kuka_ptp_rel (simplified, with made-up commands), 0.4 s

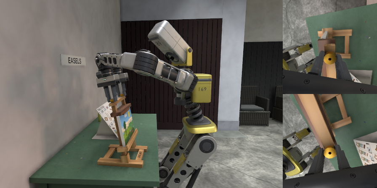R joints 112 4 -96 76 122 -93 -2, 402 49 1037, -18 2 -98, 94 -28 -18, 27. L joints 115 46 -102 93 115 -103 -66, 425 229 1036, -19 2 -98, 90 -40 -18, 27. Torso joints 367. Base. Camera 243 1157 1198, 4 -99 -14, -100 -4 -1

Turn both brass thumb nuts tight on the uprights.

R: PTP_REL {A1 4.58, A2 -0.74, A3 -6.51, A4 0.12, A5 6.02, A6 4.08, A7 38.60}
R: GRIP(22.5)
L: PTP_REL {A1 -3.03, A2 0.47, A3 4.16, A4 0.20, A5 -1.73, A6 -1.95, A7 -42.80}
L: GRIP(22.5)
